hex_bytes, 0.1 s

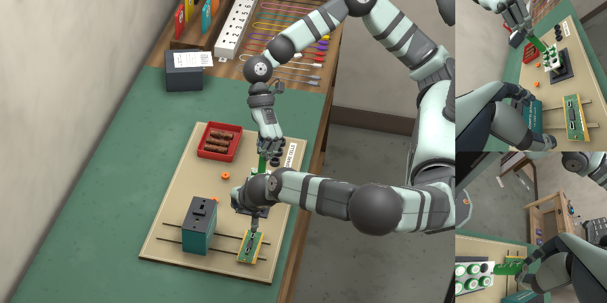R 111 1202 1348, -23 97 -13, 51 0 -86, 7, tips 13 25 104, 13 51 105, 6 38 52, -8 36 47. L 70 1238 1176, 0 100 0, 37 0 -93, 60, tips 12 -3 105, 20 -75 105, 5 -76 105, -9 -34 55. Base. Camera 2236, 1 66 75, 100 -2 0

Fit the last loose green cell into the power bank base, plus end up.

81981586A800800800FFF800800800800800800800800800800800800800800800800800800410800800800800800800800800800800800800800800800
